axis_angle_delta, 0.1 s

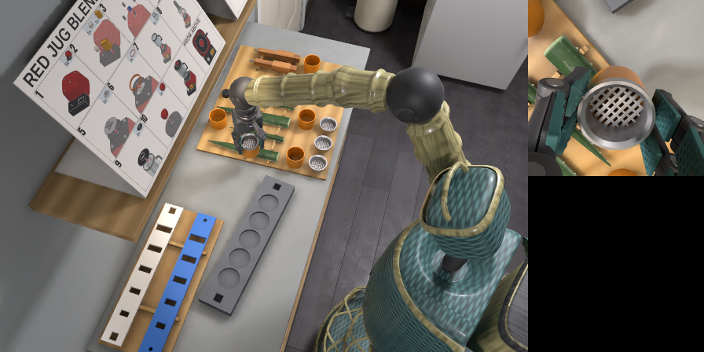R 712 -70 970, -2 -1 -100, 60 80 -2, 56. Base. Camera 145 605 2223, 31 -41 -86, -80 -60 0

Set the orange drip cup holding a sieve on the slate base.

position: -1.0 5.2 0.1; rotation: 0.15 -0.19 -0.97 2.1; gripper: 5.1
base: 0.0 0.0 0.0
